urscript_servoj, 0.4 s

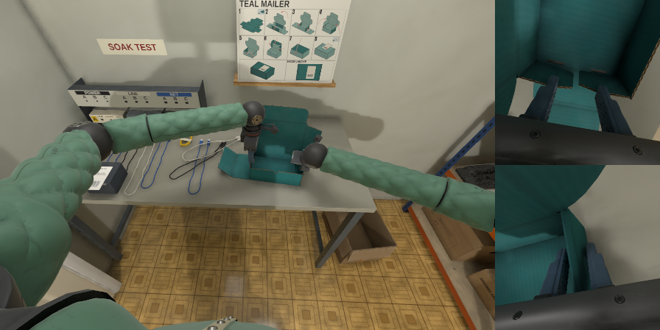R joints 59 39 -85 104 30 -62 78, 810 -92 39, 58 13 -80, 2 -99 -14, 24. L joints 64 36 -80 97 68 -86 -30, 777 113 81, 1 0 -100, -100 0 -1, 49. Torso joints 779. Base. Head 10 48. Camera 139 14 737, 66 12 -74, 18 -98 0
servoj([1.0228, 0.6804, -1.4802, 1.8139, 0.5172, -1.0831, 1.3634]) # right
rq_move(200) # right
servoj([1.1237, 0.6211, -1.4007, 1.6881, 1.1925, -1.5077, -0.5268]) # left
rq_move(142) # left
set_torso([0.779])
set_base([0.000, 0.000, 0.0000])
set_head([0.1828, 0.8331])

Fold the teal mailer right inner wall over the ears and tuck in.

servoj([1.0435, 0.6523, -1.5157, 1.8074, 0.4525, -1.2046, 1.3436]) # right
rq_move(250) # right
servoj([1.1165, 0.6191, -1.4048, 1.6796, 1.1884, -1.4983, -0.5322]) # left
rq_move(140) # left
set_torso([0.778])
